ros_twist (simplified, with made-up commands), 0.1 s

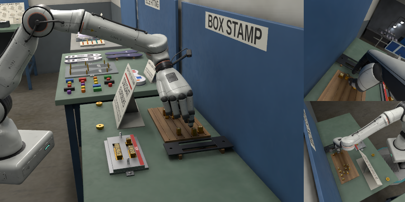R 754 80 71, 21 2 -98, 36 -93 6, 6, tips 21 47 177, 22 86 178, 9 62 105, -14 57 94, -30 55 85. Base. Camera 810 -1025 563, -15 92 -35, 99 15 -4

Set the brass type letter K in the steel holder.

twist: {linear: {x: 0.048, y: -0.005, z: -0.048}, angular: {x: 0.00, y: 0.00, z: 0.00}}
gripper: {position: 0.008}
thumb: {thumb_x: 0.000, thumb_y: 0.000, thumb_z: 0.000}
index: {index_x: 0.000, index_y: 0.000, index_z: 0.000}
middle: {middle_x: 0.000, middle_y: 0.000, middle_z: 0.000}
ring: {ring_x: 0.000, ring_y: 0.000, ring_z: 0.000}
little: {little_x: 0.000, little_y: 0.000, little_z: 0.000}
cmd_vel: {linear: {x: 0.000, y: 0.000}, angular: {z: 0.00}}
